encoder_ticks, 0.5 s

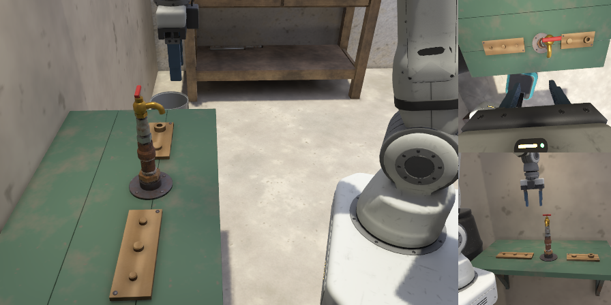R joints 10 9 106 -1 65 151, 505 -79 339, 1 -1 -100, 33 -94 1, 60. Torso joints 524. Base. Camera 211 578 647, 22 -78 -58, -96 -28 1
2160,2147,3256,2042,2783,3767,60,524,0,0,2048

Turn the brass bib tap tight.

2160,2123,3286,2042,2779,3766,60,524,0,0,2048
